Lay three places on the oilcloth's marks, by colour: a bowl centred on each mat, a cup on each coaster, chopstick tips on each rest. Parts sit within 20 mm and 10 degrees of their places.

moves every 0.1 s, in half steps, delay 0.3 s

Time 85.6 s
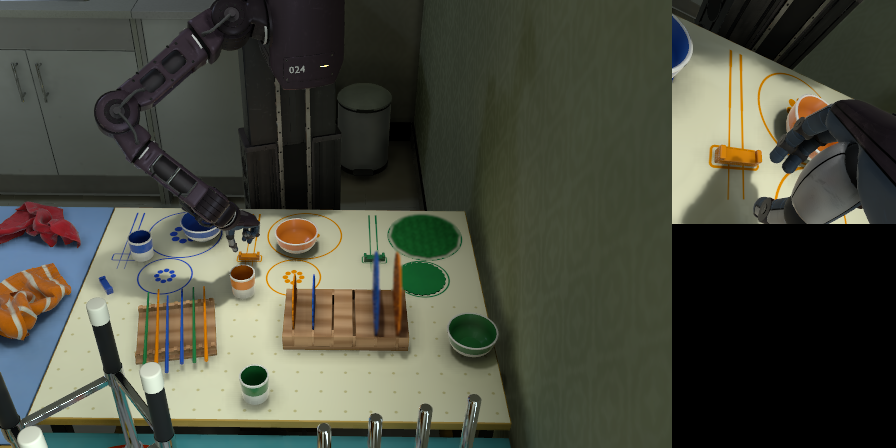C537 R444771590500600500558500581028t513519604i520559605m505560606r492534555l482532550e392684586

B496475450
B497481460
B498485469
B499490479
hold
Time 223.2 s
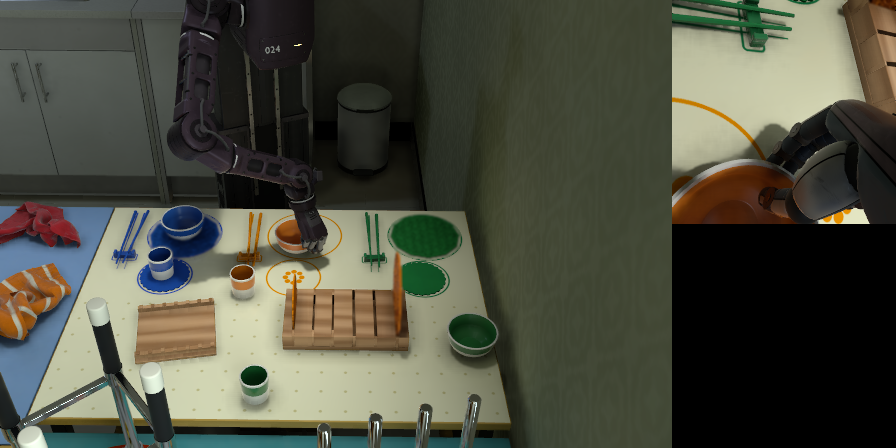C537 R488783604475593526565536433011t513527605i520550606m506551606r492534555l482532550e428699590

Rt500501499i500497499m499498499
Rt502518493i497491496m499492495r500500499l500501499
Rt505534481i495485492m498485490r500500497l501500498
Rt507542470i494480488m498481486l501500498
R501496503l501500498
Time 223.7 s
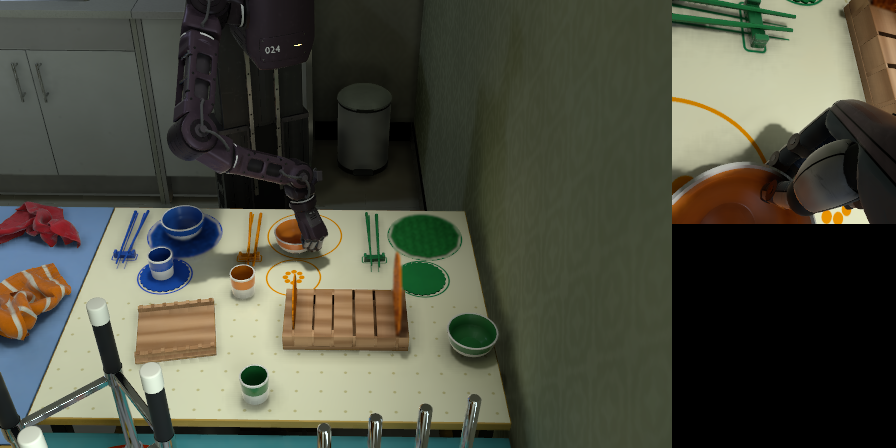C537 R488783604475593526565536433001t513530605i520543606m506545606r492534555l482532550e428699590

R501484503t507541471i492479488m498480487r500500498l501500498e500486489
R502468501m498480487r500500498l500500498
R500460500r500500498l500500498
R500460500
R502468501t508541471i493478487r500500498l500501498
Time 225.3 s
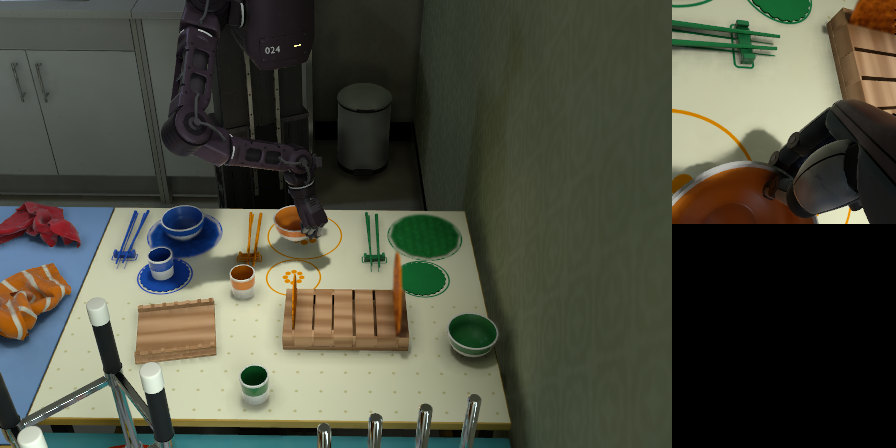C537 R488773603475593526565536433000t512533604i520542605m505543605r492535548l482534543e426694586

R525490483499508502500
R552484462499516502500
R574486445499520502500
R581496440500524500500e570494500
R578510443500524500500
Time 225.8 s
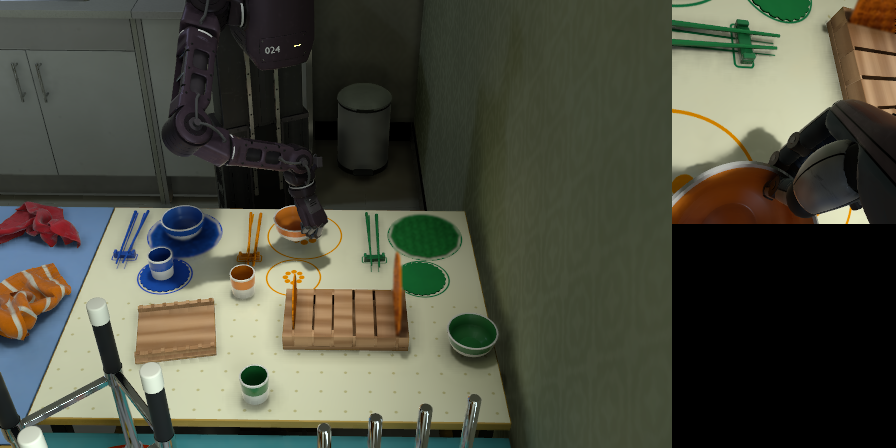C537 R489773602476593526564536432000t512533604i520542605m505543605r491535547l482535543e427694586

R566524450500520500500
R546536466500514500500
R529542480498508499500
R514540493498504499500
R504532500
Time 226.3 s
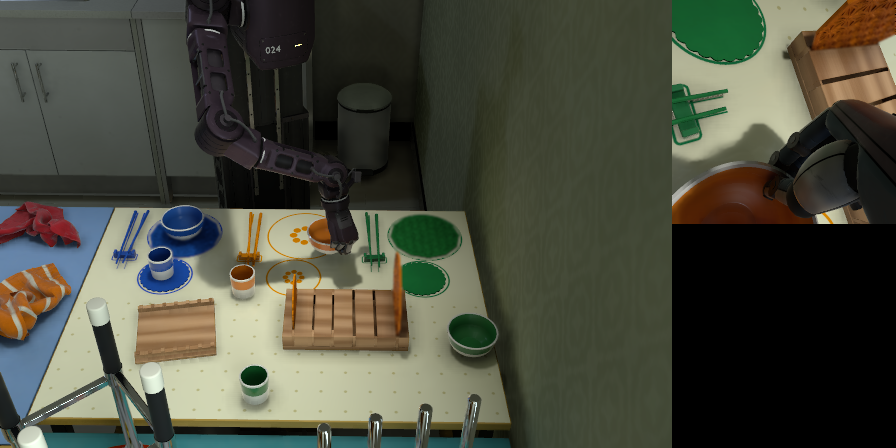C537 R508774588481593531549536421000t512533604i520542605m505543605r491535547l482535543e444694588

R499518502
R499510502
Ri493477487m498481488r500501500
hold
hold
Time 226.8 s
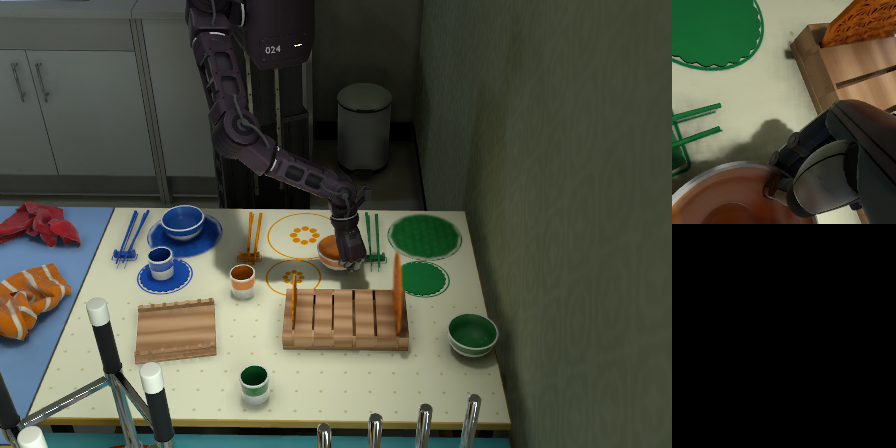C537 R512783585482593531546536419000t512533604i520542605m505543605r491535547l482535543e450699593

hold
Rt505533481i495482491m498485491
Rt501513496i498494498m499495498
R501496503t500499500i500501500m500501500
R501492503t500497500i501504501m500503500
R499480502t500496499i500506500m500505499
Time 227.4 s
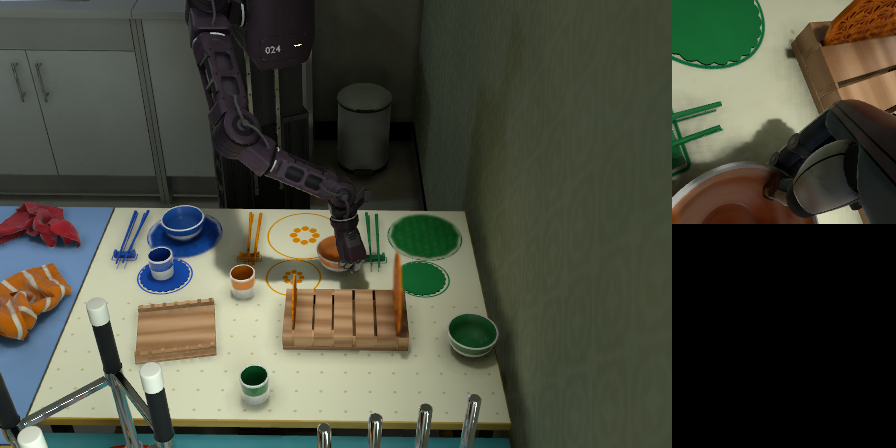C537 R512783585482593531546536419000t512533604i520543606m506544605r491536547l482535543e450699593

R496466498500504500500t501490499i501516500m500512500r500498502l500498502
R487448490500514500500t501491500i500518498m500510500r500499502l500499502e477470472
R474436480500528500500t500495500i500516497r500499505l500499503
R456428465500546500500i500503498
R440430454500560500500t500501500i500497500l501498503e441464470
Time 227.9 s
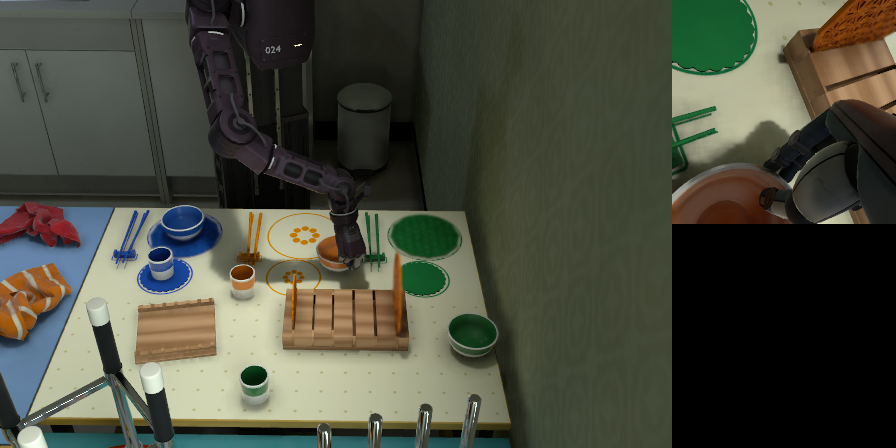C537 R512778584483593531544536418016t513524604i520552607m505553605r491535548l482534544e449697591

R428436444501568503500i500495501r500500502l501499503e442448468
R422442439501572503500l501499503e447434466
R416452437500574500500r500500502e450430469
R413460433500576500500e454430475
R412464433500576500500e458432481
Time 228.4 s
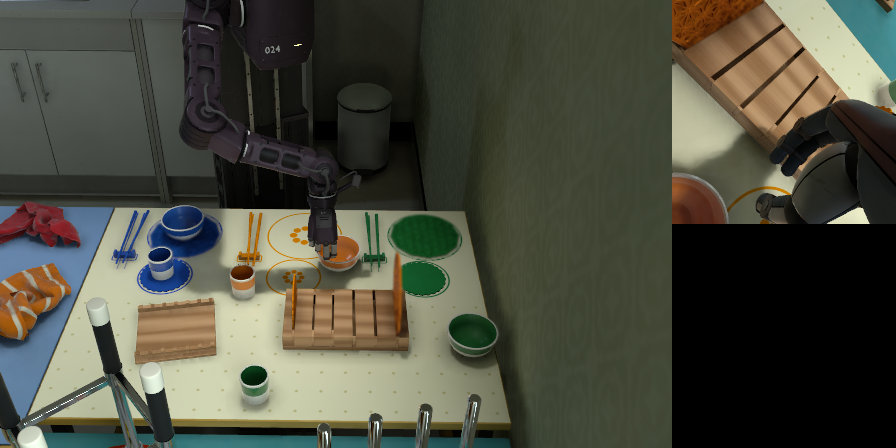C537 R497761573500593536500536407023t513522604i520558605m505557605r491535553l482533548e436687583

R412466433501576503500r500499501e459438489
R412466433501576503500e461450494
R413466433500576500500e461458498
R415468436500574500500e462470503
R413472433499574502500e473476501
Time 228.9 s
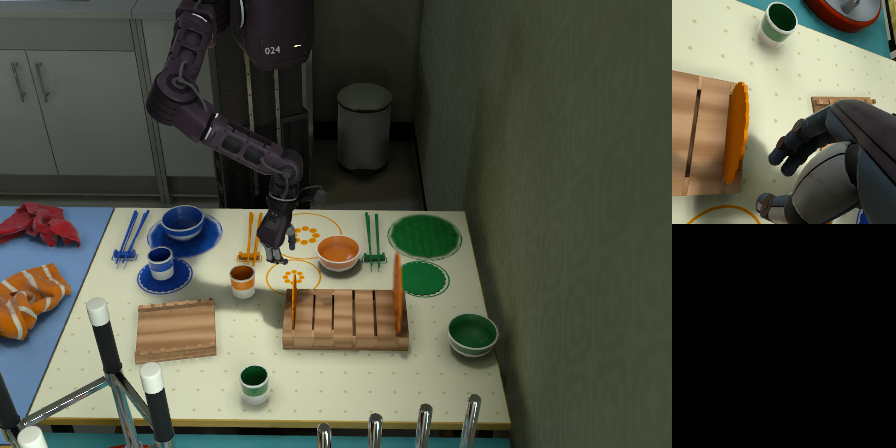C537 R475750555523593528440536428022t513522604i520557605m505557605r491534555l482532550e423669577

R415482436499572502500e485484500
R420490439499570502500e490496502
R426500445499562502500e497508503
R440508454499554502500
R456508465499540502500
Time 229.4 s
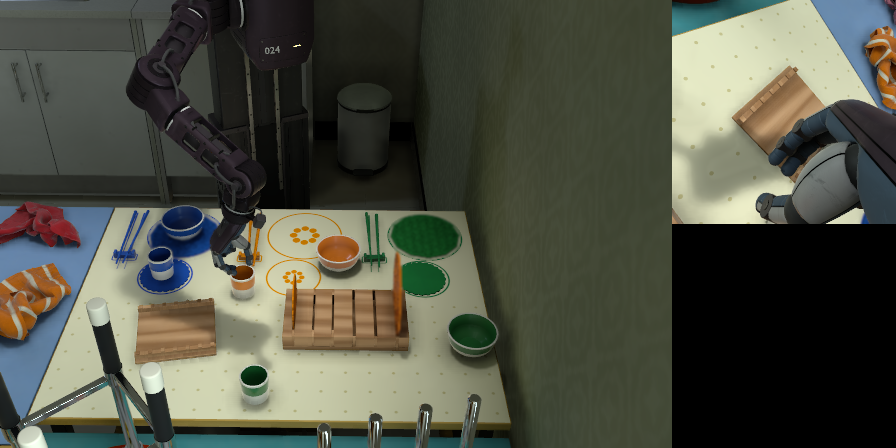C537 R452744536535593507409536482022t513522604i520557605m505557605r491534556l482532550e415662577

R472504479498524499500
R486502492498512499500
hold
hold
hold
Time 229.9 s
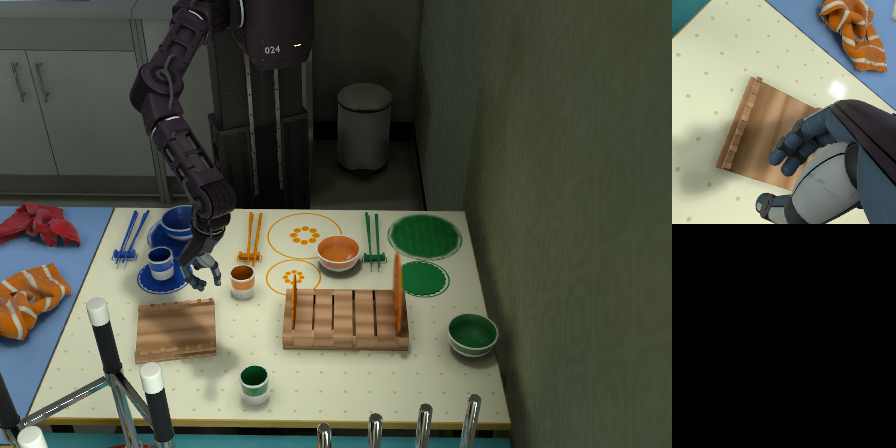C537 R439746526536593494408536517022t513522604i520557605m505557605r491534556l482532550e416665577

hold
hold
hold
R501496503
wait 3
B502502503
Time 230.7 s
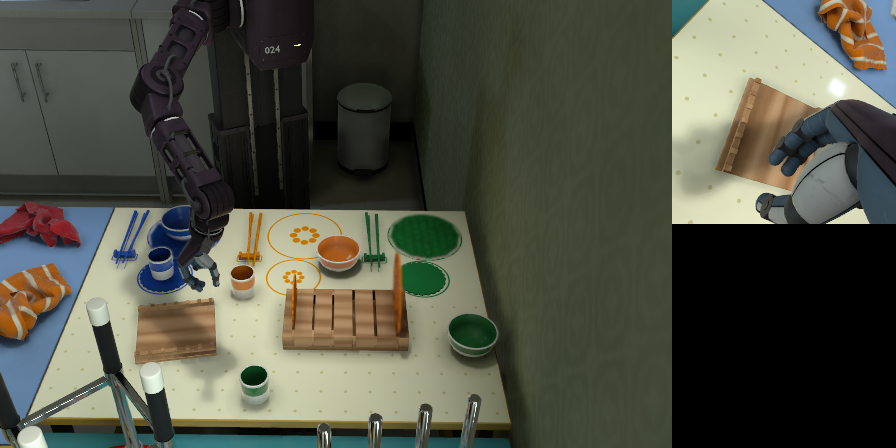C537 R439746526535593493408536518022t513522604i520557605m505557605r491534556l482532550e416665577

B509509514
B518519528
R511500500 B526530543
B533538555
B538544563
B540547567
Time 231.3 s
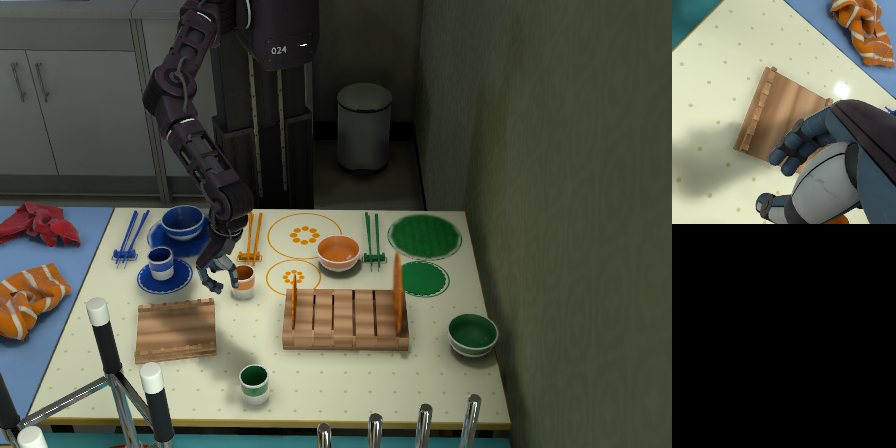C537 R454745523536593495408537513022t513522604i520557605m505557605r491534556l482532550e425665574

B541548569
B539546567
B535542560
B530535550
B523526538
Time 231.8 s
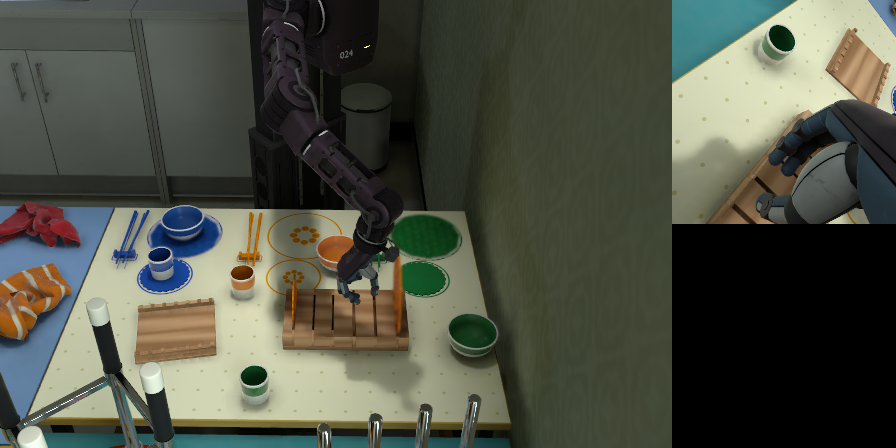C537 R525746518536593504407536490022t513522604i520557605m505557605r491534556l482532550e481665562

B515516524
hold
hold
hold
hold
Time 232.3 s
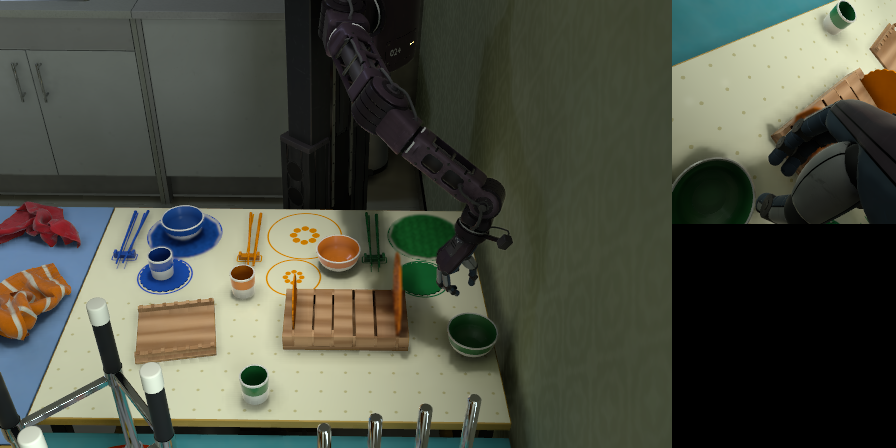C537 R568746525534593509410536477022t513522604i520557605m505557605r491534556l482532550e522665561

hold
hold
hold
hold
hold
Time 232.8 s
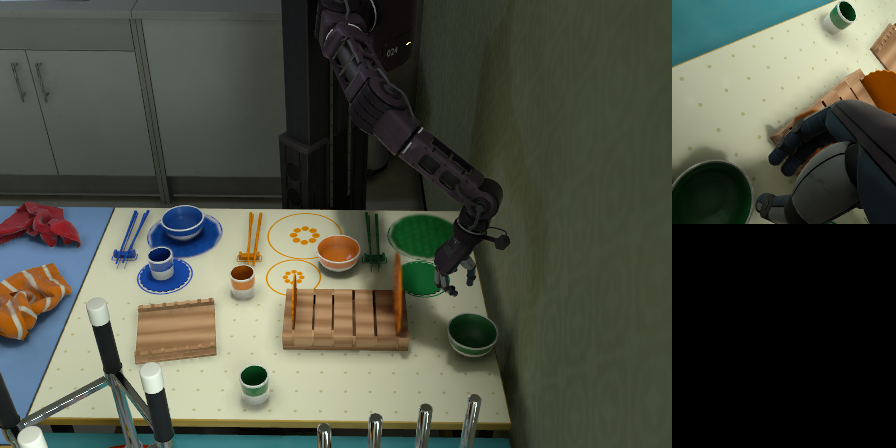C537 R566746524535593509410536477022t513522604i520557605m505557605r491534556l482532550e523665561

R501502503
R501516503e500518500
R500532504e498536499
R498546504e500546500
R499550502e504550502
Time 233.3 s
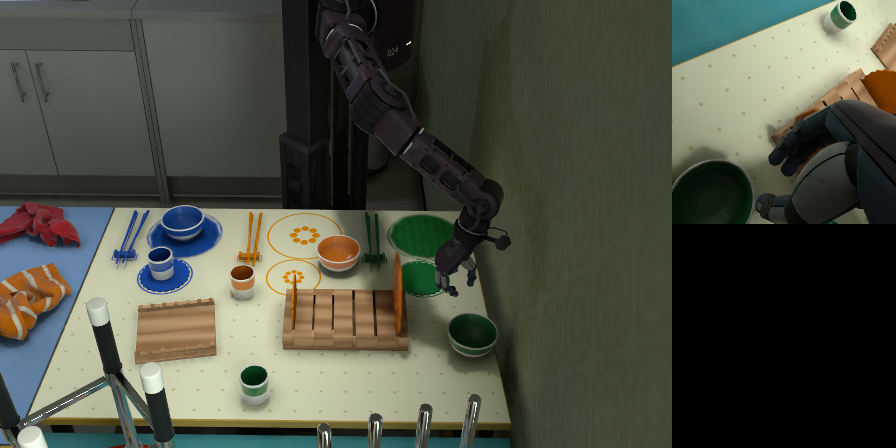C537 R566746524535593509410536477022t513522604i520557605m505557605r491534556l482532550e523665561

R501550503e504550502
R501542503e500544500
R501540503e498544499
R499542502e498546499
R499538502e496542498
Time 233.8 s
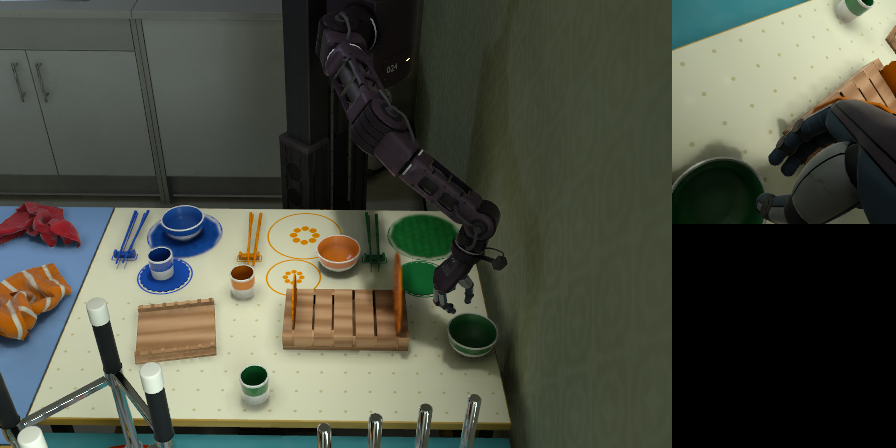C537 R566759525535593509410536477022t513522604i520557605m505557605r491534556l482532550e524677561

R499524502e495530498
hold
hold
hold
hold
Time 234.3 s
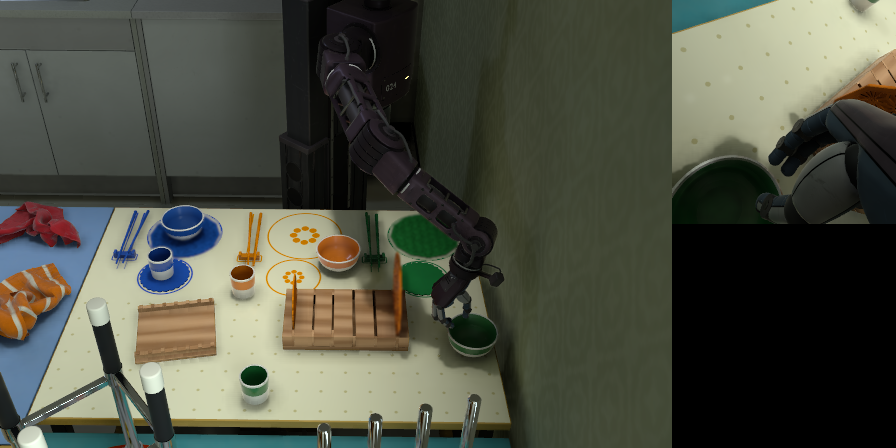C537 R566768524535593509410536477022t513522604i520557605m505557605r491534556l482532550e523688561

hold
R497518503
R493536501
R491548500500502500500
R494548499
R496544500498502499500
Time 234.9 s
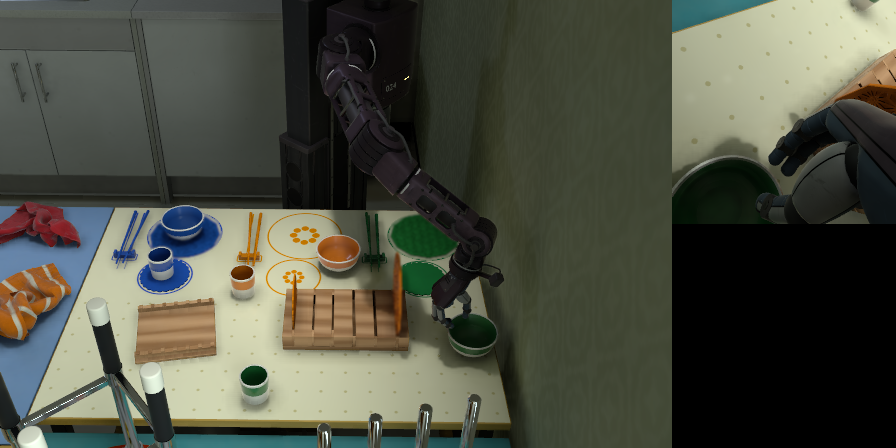C537 R566769524535593509410536477022t513522604i520557605m505557605r491534556l482532550e523689561

R499536502498502499500
R499524502
R500514504499502502500
R499506502
hold
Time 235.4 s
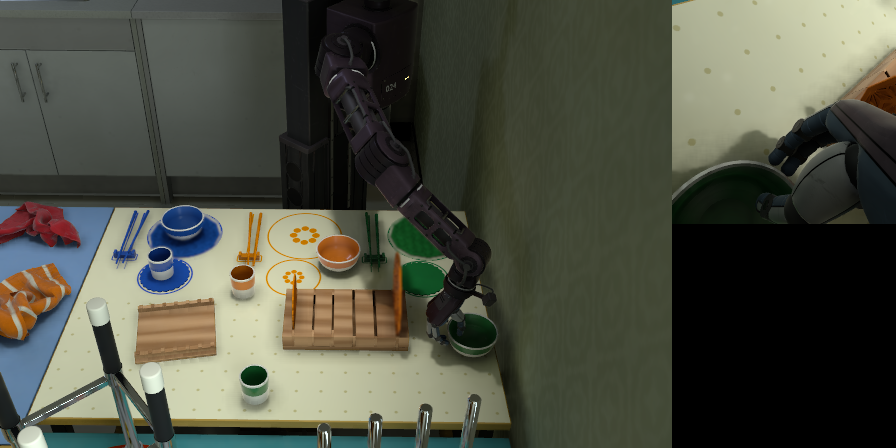C537 R565781524535593508409536478022t513522604i520557605m505557605r491534556l482532550e527697564

hold
hold
Rt500504500i500495500m500496500
R501498503500498500500
R499498502500496500500t500504500i500495500m500495500
Rt500503500i500494500m500495500
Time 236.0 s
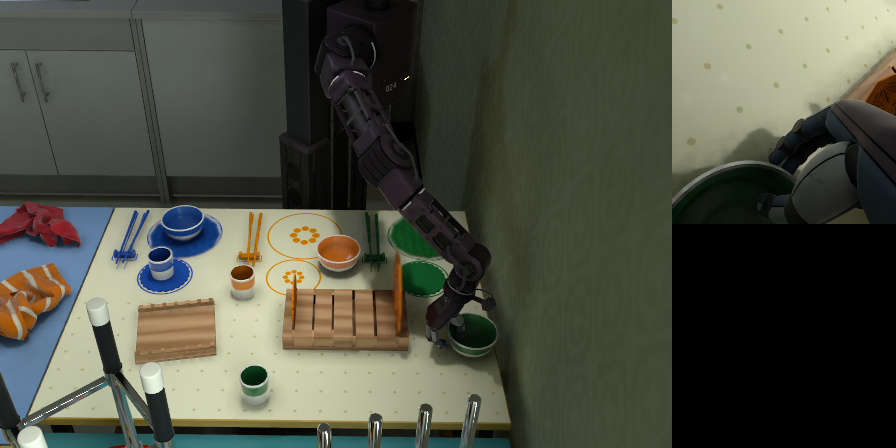C537 R565784524535594508409535479022t513522604i520557605m505556605r491534556l482532550e528699565

Rt500503500i500495500m500495500
Rt500503500i500494500m500495500
Rt500504500i500494500m500495500
Rt500504500i500494499m500495500
Rt500504500i500498499m500495500
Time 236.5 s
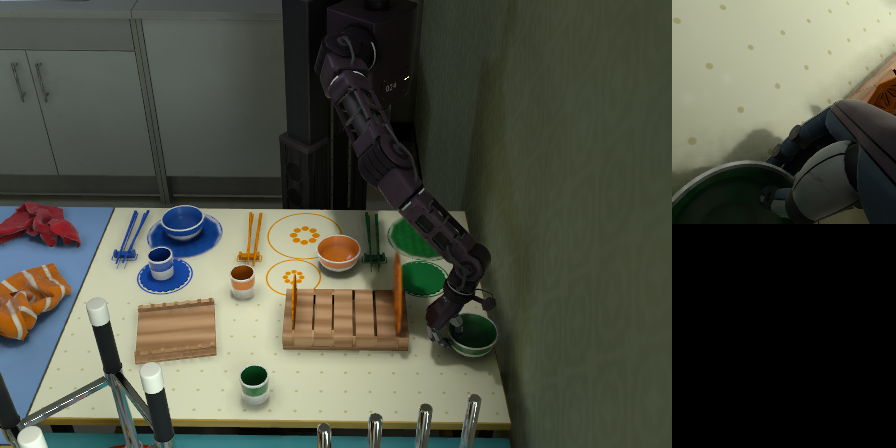C537 R565783524534594509409535477008t513528604i520548606m505549605r491534556l482532550e528699565

Rt500507498i498495498m500497498
Rt503524489i496487495m499490494r500500498l500501499
R501496503t506537477i494480490m498483488l500500498
R501482503t507539472i494478487m497481486r500500497l501500498
R500466504t507540473i493477487m497480487l501500498
R498458504r500500498l501500498
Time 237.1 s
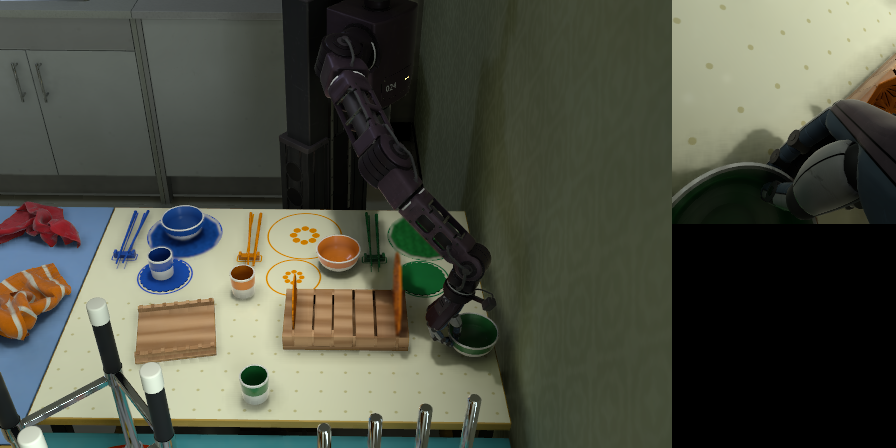C537 R565783524534594509409535477000t513531604i520543606m506543605r491534555l482533549e528699565

R497458501t507539472r500500498l500500498
R499466502t507540472r500500498l500500498
R501476503
Rr500500498l500501498
hold
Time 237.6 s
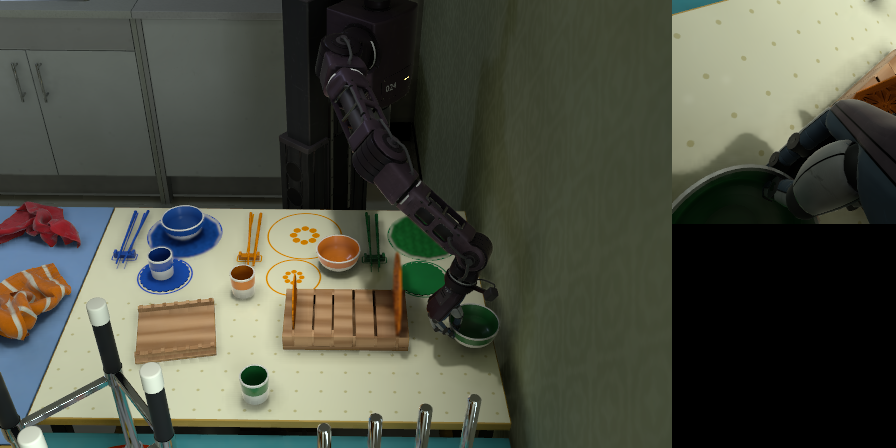C537 R565776524534594508409535477000t513532604i520542605m505542605r492533552l483533546e525694563

R498498504501498498500
Rr500501499l500501499
hold
R501492503500498500500
R499464506500482500500e483470490
